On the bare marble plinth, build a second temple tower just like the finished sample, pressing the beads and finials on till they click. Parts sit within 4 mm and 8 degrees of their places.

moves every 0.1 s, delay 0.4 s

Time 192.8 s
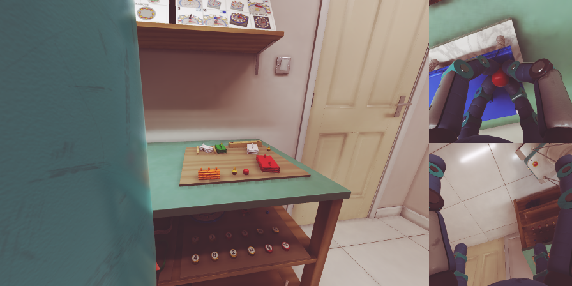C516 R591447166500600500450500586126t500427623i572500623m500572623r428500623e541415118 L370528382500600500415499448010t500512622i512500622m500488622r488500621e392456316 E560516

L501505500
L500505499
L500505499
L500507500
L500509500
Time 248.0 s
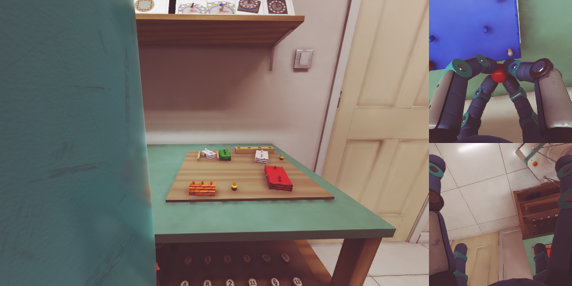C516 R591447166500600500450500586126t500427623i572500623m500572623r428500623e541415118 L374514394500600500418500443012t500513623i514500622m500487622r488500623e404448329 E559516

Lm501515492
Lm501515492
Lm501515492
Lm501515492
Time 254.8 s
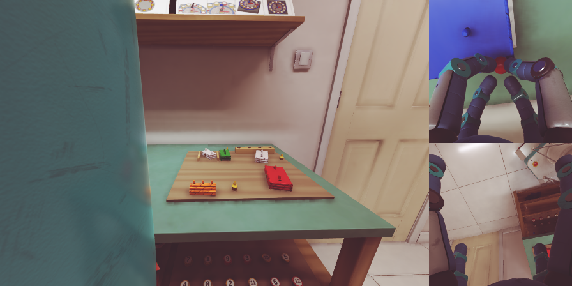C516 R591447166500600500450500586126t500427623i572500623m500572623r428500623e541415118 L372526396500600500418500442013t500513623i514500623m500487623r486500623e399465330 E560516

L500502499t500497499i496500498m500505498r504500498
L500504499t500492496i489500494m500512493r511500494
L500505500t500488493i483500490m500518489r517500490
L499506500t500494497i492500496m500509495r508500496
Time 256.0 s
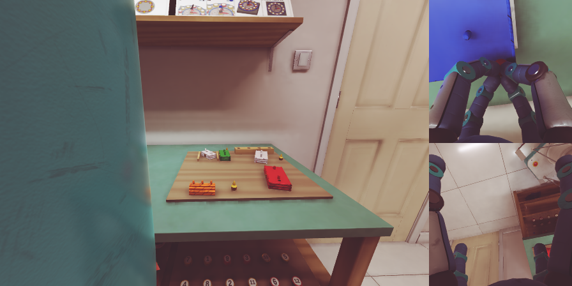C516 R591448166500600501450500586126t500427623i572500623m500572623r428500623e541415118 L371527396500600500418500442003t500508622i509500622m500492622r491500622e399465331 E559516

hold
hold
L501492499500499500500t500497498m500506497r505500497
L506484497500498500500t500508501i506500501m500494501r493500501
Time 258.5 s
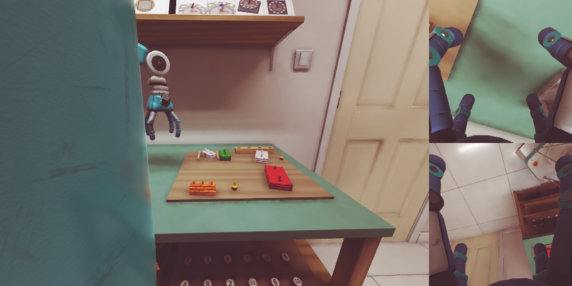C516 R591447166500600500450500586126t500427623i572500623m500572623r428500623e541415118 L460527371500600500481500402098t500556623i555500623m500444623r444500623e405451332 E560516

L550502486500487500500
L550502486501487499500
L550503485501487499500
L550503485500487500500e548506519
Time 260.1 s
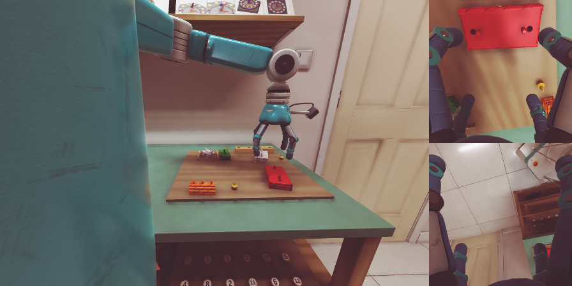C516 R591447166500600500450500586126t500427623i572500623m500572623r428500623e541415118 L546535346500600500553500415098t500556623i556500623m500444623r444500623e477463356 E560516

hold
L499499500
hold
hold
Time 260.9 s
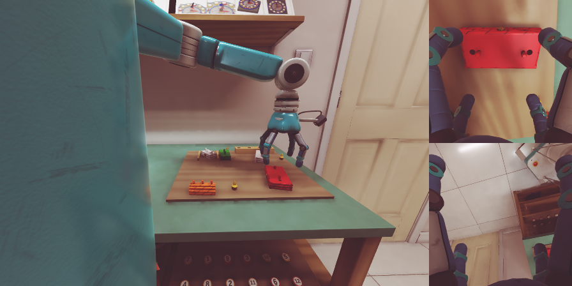C516 R591447166500600500450500586126t500427623i572500623m500572623r428500623e541415118 L547538346500600500555500417098t500556623i556500623m500444623r444500623e479464356 E560516

hold
L500508499
L500518499e504506500
L499524499e505510500
L499525499e505512500
L499521499e504510500
L500514500
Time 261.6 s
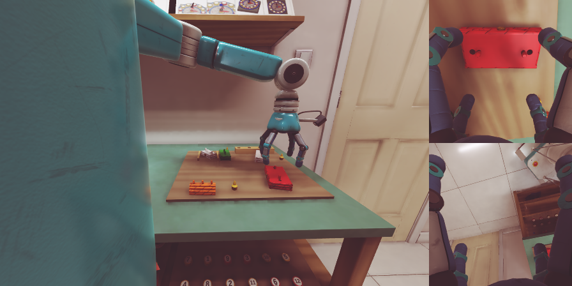C516 R591447166500600500450500586126t500427623i572500623m500572623r428500623e541415118 L547541346500600500555500417098t500556623i556500623m500444623r444500623e480466356 E560516

L500507500
hold
hold
hold
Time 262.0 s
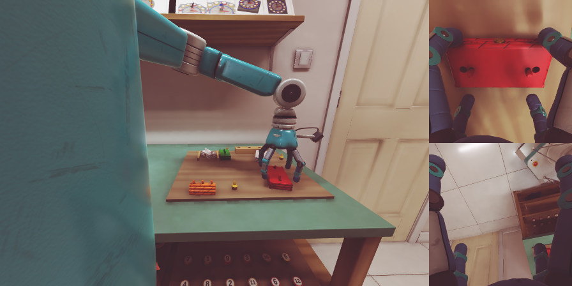C516 R591448166500600500450500586126t500427623i572500623m500572623r428500623e541415117 L547551346500600500555500417098t500556623i556500623m500444623r444500623e482470356 E560516

hold
hold
L500498500
hold
L500498500
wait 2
Lt500493500i496500500m500506500r505500500
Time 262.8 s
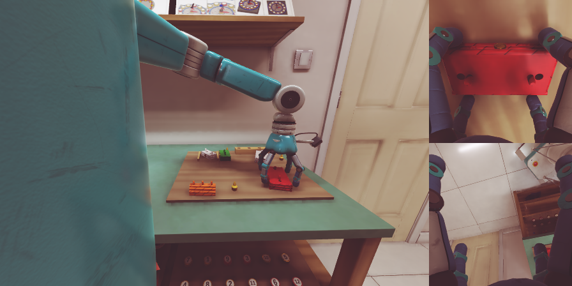C516 R591448166500600500450500586126t500427623i572500623m500572623r428500623e541415117 L547552346500600500555500417098t500556623i556500623m500444623r444500623e482470356 E560516

L500500499
Lt500495500i496500500r505500500
L499498500i495500500m500506500r505500500
Lm500505500r505500500
L500498500t500499500i495500500m500505500r505500500
Lt500502500i499500500m500502500r501500500
Lt500496500i492500500m500508500r508500500
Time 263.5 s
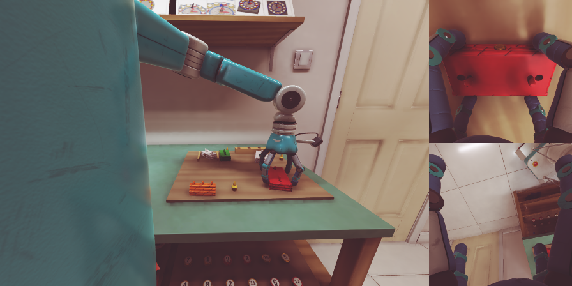C516 R591448166500600500450500586126t500427623i572500623m500572623r428500623e541415117 L548553346500600500555500417087t500549623i552500623m500449623r449500623e482471356 E560516

Lt500491500i485500499m500515499r515500499
Lt500488499i481500498m500519498r519500498
Lr517500498
L499498499i482500498
L499494500
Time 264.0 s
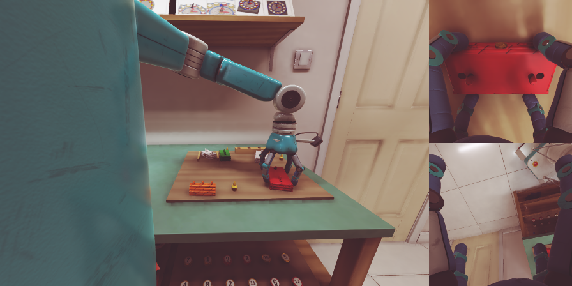C516 R591448166500600500450500586126t500427623i572500623m500572623r428500623e541415117 L548552346500600500555500417081t500549623i548500623m500454623r454500623e482470356 E560516

L498488500
L494479502500502500500
L486472506500504500500
L472473512500508500500
L459478517500511500500
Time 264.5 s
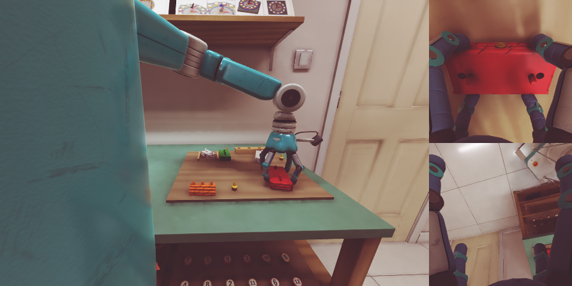C516 R591448166500600500450500586126t500427623i572500623m500572623r428500623e541415117 L547550346500600500555500417080t500548623i548500623m500454623r454500623e481469356 E560516

L453483520500512500500
L451485520500512500500
L452485520500513500500
L452484520499513500500
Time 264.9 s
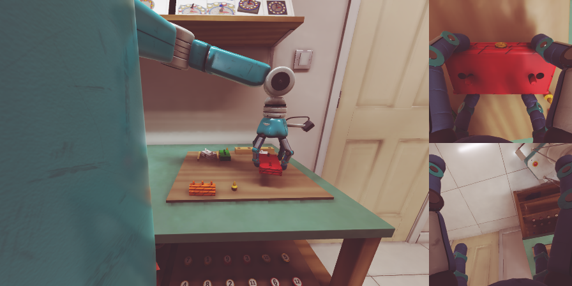C516 R591448166500600500450500586126t500427623i572500623m500572623r428500623e541415117 L536540351500600500546500411080t500548623i548500623m500454623r454500623e468463358 E560516

L451485520499513501500
L451486519500512501500
L451487518500512500500
L450487517500513500500
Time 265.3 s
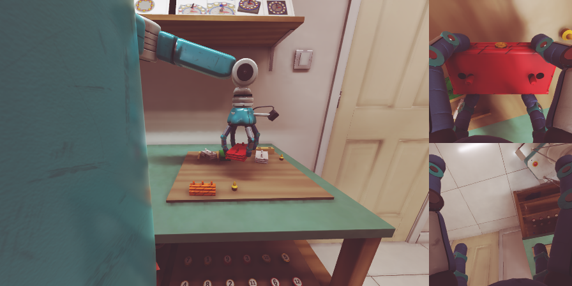C516 R591448166500600500450500586126t500427623i572500623m500572623r428500623e541415117 L516534360501600500528500404080t500548623i548500623m500454623r454500623e446459356 E560516

L449488516500513500500
L450488515500513500500
L449489514499513500500e464497475
L448490513499513500500
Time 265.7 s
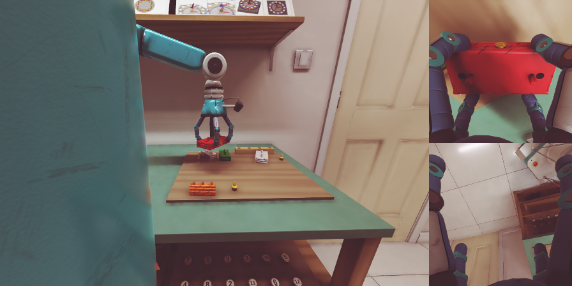C516 R591448166500600500450500586126t500427623i572500623m500572623r428500623e541415117 L494529368500600500510500400080t500548623i548500623m500454623r454500623e427455349 E560516

L449490512500513500500
L448491512500512501500
L448492510500513500500
L447493509500513500500
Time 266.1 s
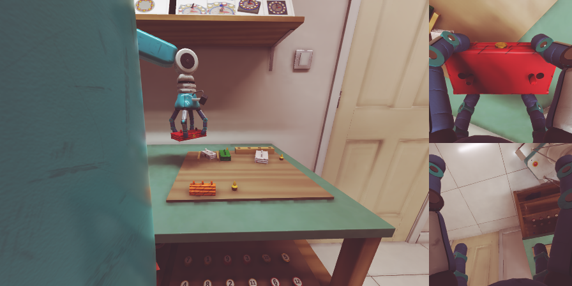C516 R591447166500600500450500586126t500427623i572500623m500572623r428500623e541415118 L472524374501600500490500400080t500548623i548500623m500454623r454500623e411452339 E560516

L447493507500513500500
L447494506500513500500e482503476
L447495505500513500500m501517498e484505478
L446496504500513500500m501517498e486504479
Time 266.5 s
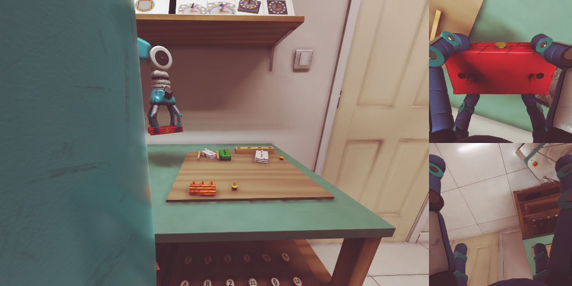C516 R591447166500600500450500586126t500427623i572500623m500572623r428500623e541415118 L452521378501600500474500403080t500548623i548500623m500454623r454500623e403451330 E560516

L446497503500513500500m501517498e488503481
L446497502500513500500m501517498
L446497502500513500500m501517498e497492487
L447498502500512500500m501517498e503483492
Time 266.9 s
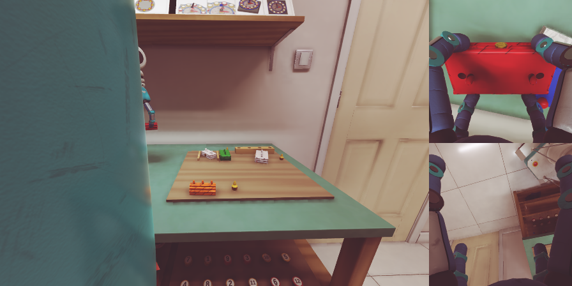C516 R591447166500600500450500586126t500427623i572500623m500572623r428500623e541415118 L426519381501600500454500411080t500548623i548500623m500454623r454500623e394452317 E560516

L449499502500512501500m501517498e504486496
L453501502501511500500m502517498e501496499
L468508501501508500500m502517498e501500502
L485513500500505500500m502517498e503499505
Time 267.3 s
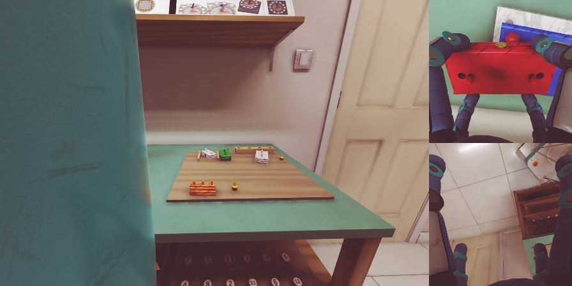C516 R591447166500600500450500586126t500427623i572500623m500572623r428500623e541415118 L403518381501600499439500421080t500548623i548500623m500454623r454500623e392450312 E560516

L496509500i482499498m502517498r516499498e503498505
L499503500i482499498m502517498r516499498
Li482499498m502517498r516499498
Li482499498m502517498r516499498
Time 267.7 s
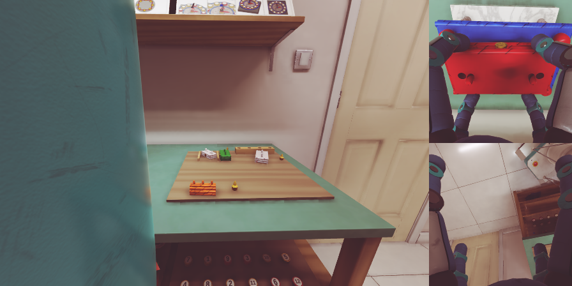C516 R591447166500600500450500586126t500427623i572500623m500572623r428500623e542415118 L389521382501600500429501429080t500548623i548500623m500454623r454500623e393448313 E560516

Li482499498m502517498r516499498
Li482499498m502517498r516499498
Li482499498m502517498r516499498
L500499500i482499498m502517498r516499498
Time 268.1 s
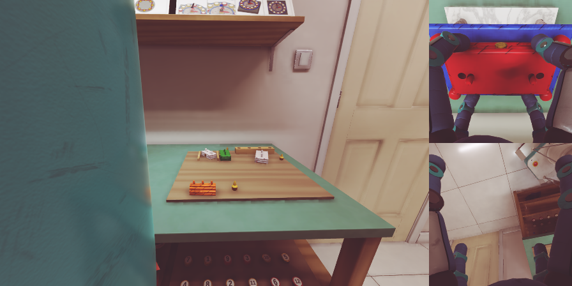C516 R591447166500600500450500586126t500427623i572500623m500572623r428500623e541415118 L388523382501600500429500430080t500548623i548500623m500454623r454500623e393448313 E560516

Li482499498m502517498r516499498
Li482499498m502517498r516499498
Li482499498m502517498r516499498
Li482499498m502517498r516499498
L500499501i482499498m502517498r516499498
L500499504501500500500i482499498m502517498r516499498
L500500505i482499498m502517497
L500500506501501501500i482499498m502517497r516499497
L500499506i482499498m502517497r516499497
L500499506i482499498m502517498r516499498
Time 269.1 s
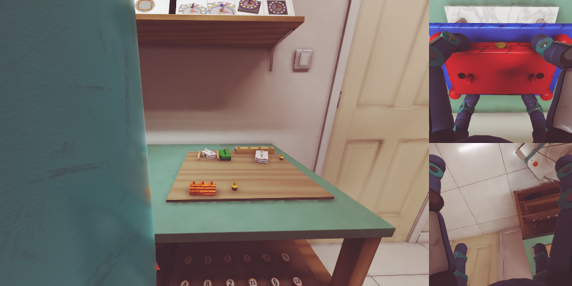C516 R591447166500600500450500586126t500427623i572500623m500572623r428500623e541415118 L388523383501600500429501429080t500548623i548500623m500454623r454500623e393449314 E560516

L500500505501500500500i482499498m502517498r516499498
L501502503i482499498m503517497r516499498
L500503501i482499498m503517497r516499498
L500504500i482499498m503517497r516499498
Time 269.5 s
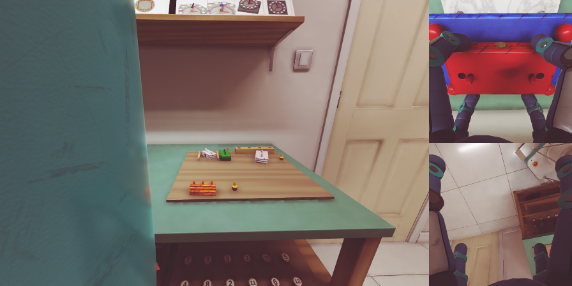C516 R591447166500600500450500586126t500427623i572500623m500572623r428500623e541415118 L388523385500600501429501430080t500548623i548500623m500454623r454500623e394449316 E560516

L500505500i482499498m503517498r516499498
L500505500i482499498m503517498r516499498
L501504500i482499498m503517498r516499498
L500504500i482499498m503517497r516499498
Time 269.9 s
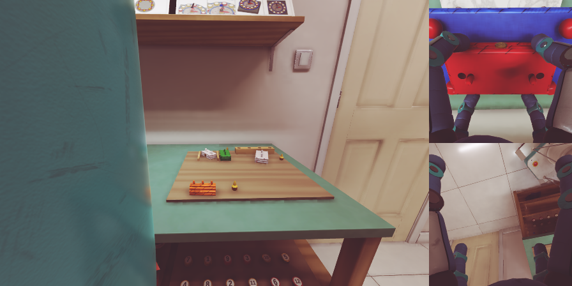C516 R591447166500600500450500586126t500427623i572500623m500572623r428500623e541415118 L389524386500600502428501430080t500548623i548500623m500454623r454500623e394450316 E560516

L500505499i482499498m503517497r516499498
L500505499i482499498m503517497r516499498
Li482499498m503517498r516499498
L500499500i482499498m503517498r516499498
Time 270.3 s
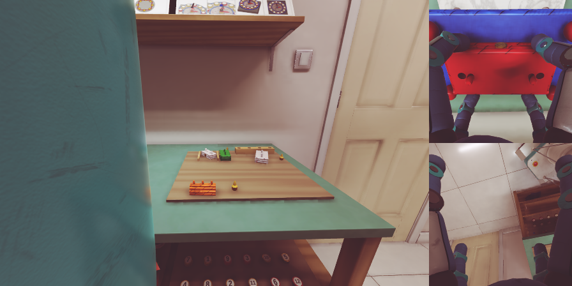C516 R591447166500600500450500586126t500427623i572500623m500572623r428500623e541415118 L389527386500600502428501430080t500548623i548500623m500454623r454500623e394450317 E560516

Li482499498m503517498r516499498
Li482499498m503517498r516499498
Li482499498m503517498r516499498
Li482499498m503517498r516499498
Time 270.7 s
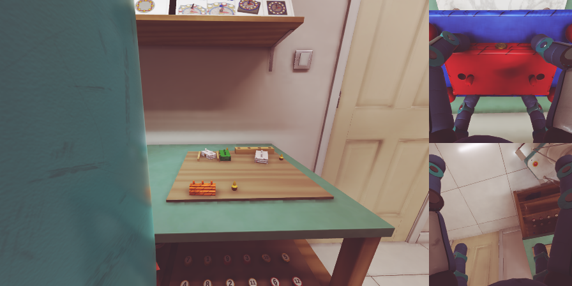C516 R591448166500600500450500586126t500427623i572500623m500572623r428500623e541415118 L389527386500600502428501430080t500548623i548500623m500454623r454500623e394450317 E560516

Li482499498m503517498r516499498
Lt500494500i489499499m502511499r509499499
L499499500t500499500i498500500m500502500r502500500
Lt500501500i501500500m500499500r499500500
Lt500502500i502500500m500498500r498500500
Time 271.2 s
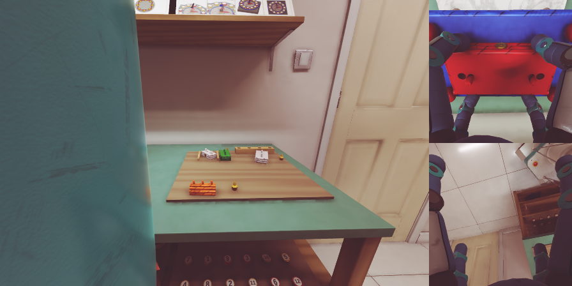C516 R591447166500600500450500586126t500427623i572500623m500572623r428500623e541415118 L389527386500600502428501430081t500548623i548500623m500454623r454500623e394450317 E560516

Lt500504500i503500500m500497500r497500500
L500499500t500506500i506500500m500493500r493500500
L500497500t500507500i508500500m500491500r491500500
L500494500t500503500i505500500m500493500r494500500
L501488500i501500500m500497500
L506481500500498500500
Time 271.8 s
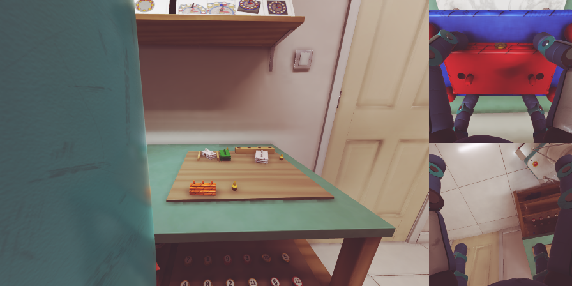C516 R591447166500600500450500586126t500427623i572500623m500572623r428500623e541415118 L389527386500600502428501430087t500552623i551500623m500451623r451500623e394450317 E560516

L516479500500496500500
L532486499500493500500
L545495500500490500500
L552501500500489500500
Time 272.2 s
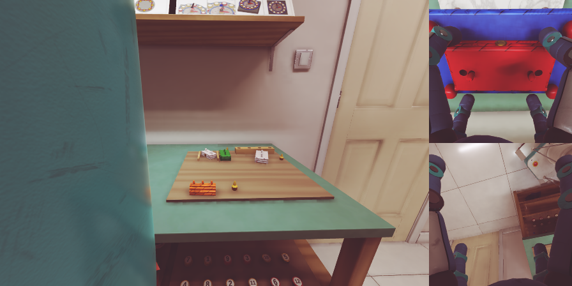C516 R591447166500600500450500586126t500427623i572500623m500572623r428500623e541415118 L389524386500600502429501430098t500556623i556500623m500444623r444500623e395449316 E560516

L553504500500488500500
L552504500500488500500
L551504500500488500500
L552504500500488500500
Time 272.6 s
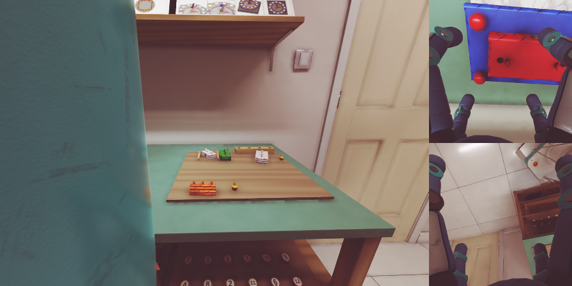C516 R591447166500600500450500586126t500427623i572500623m500572623r428500623e541415118 L404520386499600502438501422098t500556623i556500623m500444623r444500623e397445317 E560516

L552504500500488500500
L552504499499488499500
L552504500500488499500
L551503500500488500500
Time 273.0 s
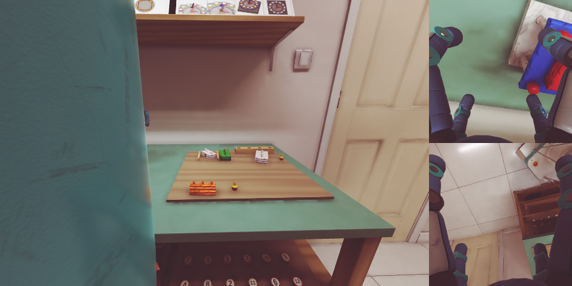C516 R591447166500600500450500586126t500427623i572500623m500572623r428500623e541415118 L427522386499600502452501412098t500556623i556500623m500444623r444500623e402444324 E560516

L551503500500488500500
L552504500500488500500
L552504500500488500500
L552504500500488500500
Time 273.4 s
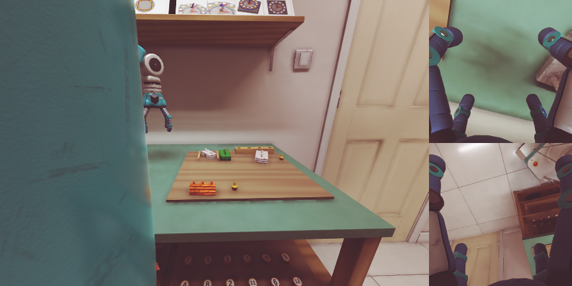C516 R591447166500600500450500586126t500427623i572500623m500572623r428500623e541415118 L450524386499600502468501405098t500556623i556500623m500444623r444500623e409446334 E560516

L552503501501489499500
L552503500501489499500
L552503500500488500500
L552504500500488500500e538516519
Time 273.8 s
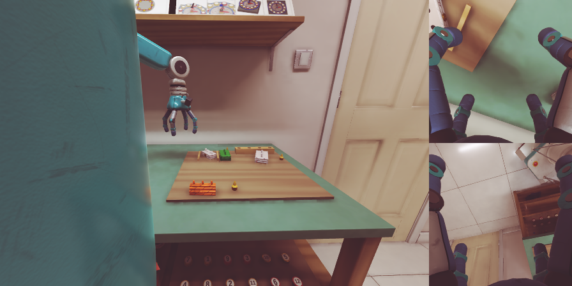C516 R591447166500600500450500586126t500427623i572500623m500572623r428500623e541415117 L472526386499600501486501401098t500556623i556500623m500444623r444500623e420452345 E560516

L552504500500488500500
L552503500500488500500
L551504500500489500500
L552504500501489499500
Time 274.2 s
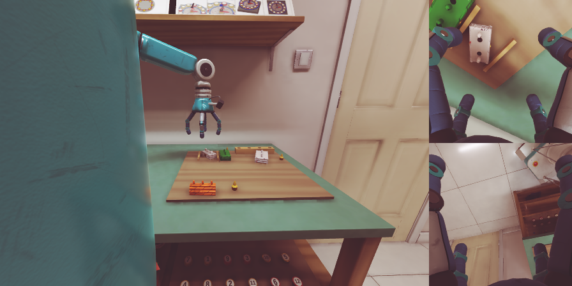C516 R591447166500600500450500586126t500427623i572500623m500572623r428500623e541415117 L495528386499600501503501400098t500556623i556500623m500444623r444500623e435460354 E560516

L552503500501488499500
L552503500500488500500
L551504500500489500500e551510495
L549506500501489499500e550508492
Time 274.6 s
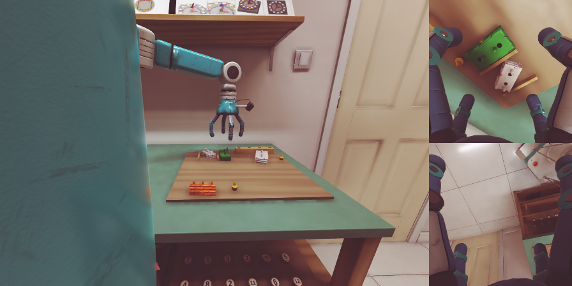C516 R591447166500600500450500586126t500427623i572500623m500572623r428500623e541415117 L517531386499600500520500402098t500556623i556500623m500444623r444500623e455467359 E560516

L540508500501491499500
L523513500500494500500
L509513500500497500500
L502508500
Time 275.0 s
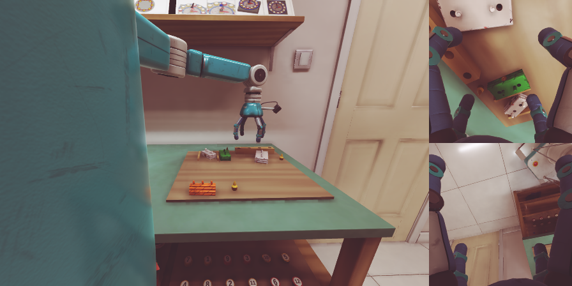C516 R591448166500600500450500586126t500427623i572500623m500572623r428500623e541415117 L540533386499600500537500407098t500556623i556500623m500444623r444500623e477472357 E560516

hold
hold
hold
hold
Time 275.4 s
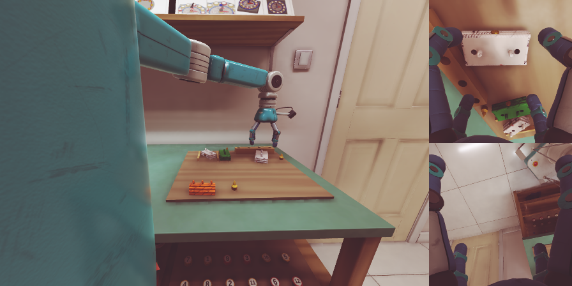C516 R591447166500600500450500586126t500427623i572500623m500572623r428500623e541415117 L549539386499600499545500411098t500556623i556500623m500444623r444500623e485475355 E560516

hold
L498498499
hold
hold
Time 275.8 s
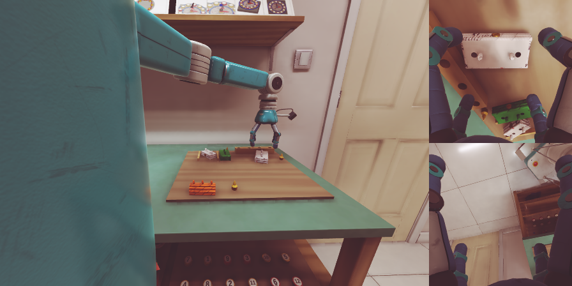C516 R591447166500600500450500586126t500427623i572500623m500572623r428500623e541415118 L549539387499600500544500410098t500556623i556500623m500444623r444500623e485475355 E560516

hold
L499508501t500496500i498500500m500503500r503500500
L498518501500499499500t500494500i495500500m500505500r505500500
L498524501t500495500m500505500r505500500
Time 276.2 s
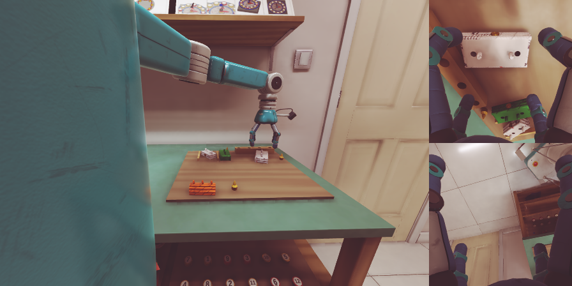C516 R591447166500600500450500586126t500427623i572500623m500572623r428500623e541415118 L549539386500600500544500410098t500556623i556500623m500444623r444500623e485475355 E560516

L500524500t500501500i499500500m500501500r501500500
L500520499t500498500i494500500m500506500r507500500
L499514500t500501500i498500500m500502500r502500500
L499506500t500499500i495500500m500505500r505500500
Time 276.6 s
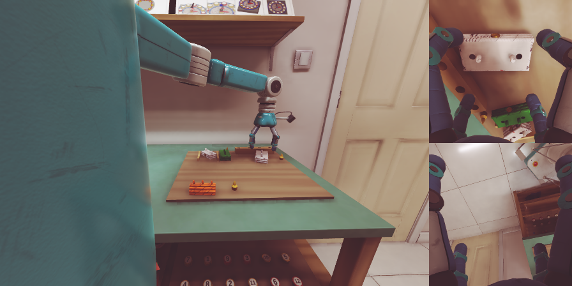C516 R591447166500600500450500586126t500427623i572500623m500572623r428500623e541415118 L548544387500600500545500411091t500551623i553500623m500447623r447500623e485479355 E560516

L500501500501500500500t500493500i488500500m500511500r511500500
Lt500499500i501500500m500499500r499500500
Lr496500500
hold
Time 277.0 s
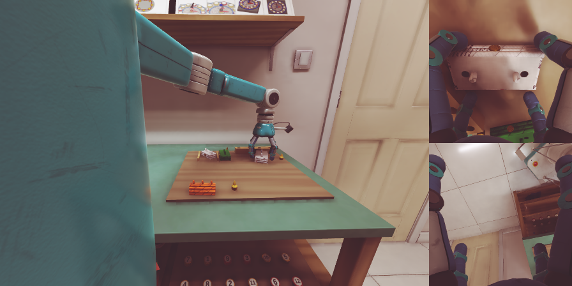C516 R591447166500600500450500586126t500427623i572500623m500572623r428500623e541415118 L548552387500600500545500411087t500551623i549500623m500451623r451500623e486482355 E560516

Lt500497500i496500500m500505500r505500500
Lt500495500i495500500m500505500r505500500
L499499500t500495500
Lt500495500i495500500m500505500r505500500
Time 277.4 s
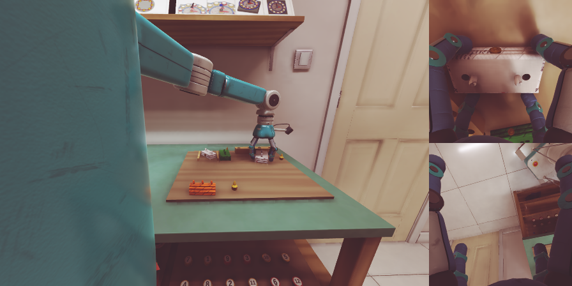C516 R591447166500600500450500586126t500427623i572500623m500572623r428500623e541415118 L548553387500600501545500411084t500549623i548500623m500452623r452500623e486482355 E560516

Lt500495500i495500500m500505500r505500500
L499498499t500501500i495500500m500505500r505500500
Lt500497499i495500499
Lt500492499i489500498m500511498r511500498
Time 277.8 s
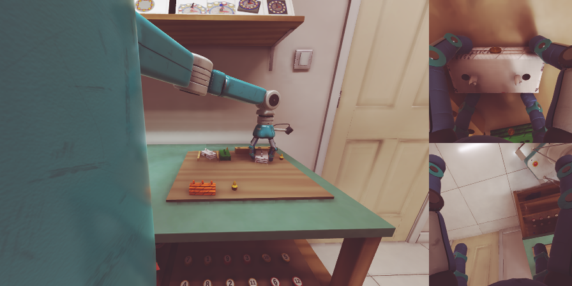C516 R591447166500600500450500586126t500427623i572500623m500572623r428500623e541415118 L548553387500600501545500411074t500544623i544500623m500457623r457500623e486482355 E560516

Lt500486498i482500497m500517497r517500497
Li482500496m500518496r517500496
L500498500
L500494500i483500497
L499488500
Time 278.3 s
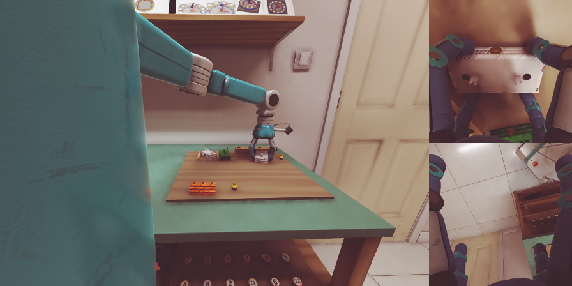C516 R591447166500600500450500586126t500427623i572500623m500572623r428500623e541415118 L548552387500600501545500411071t500543623i542500623m500458623r459500623e485482355 E560516

L493479500500502500500
L485473499500504500500
L469475499500507500500
L455482499500510500500e452481510
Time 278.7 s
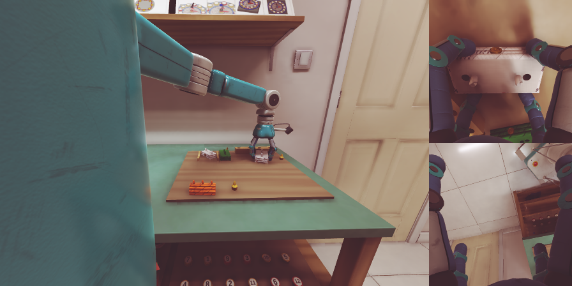C516 R591447166500600500450500586126t500427623i572500623m500572623r428500623e541415118 L548551387500600500545500411070t500542623i541500623m500459623r460500623e485481355 E560516

L448487500499511500500e448481506
L447488499499511500500
L448489499499512500500
L448489499499512500500
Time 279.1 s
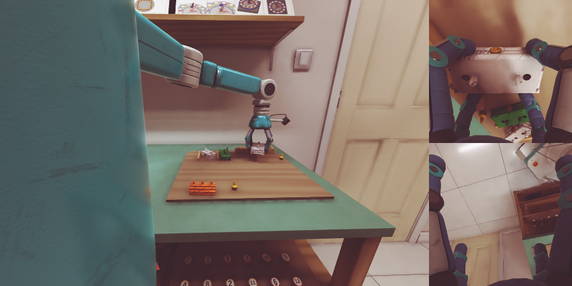C516 R591447166500600500450500586126t500427623i572500623m500572623r428500623e541415118 L539542387500600501538501408070t500542623i541500623m500459623r460500623e471474359 E560516

L447489499499511500500
L447489499500511500500
L448489499500512500500
L448489500499512500500
